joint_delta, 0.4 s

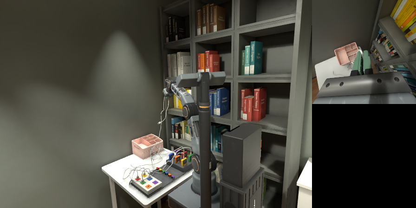R joints 25 18 51 0 58 -10, 586 -250 544, 72 -35 -60, -33 -93 15, 3. Torso joints 400. Base. Camera -495 832 762, 74 -65 -18, -67 -74 -6

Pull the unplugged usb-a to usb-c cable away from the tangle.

R500500500500500500498 B500500500
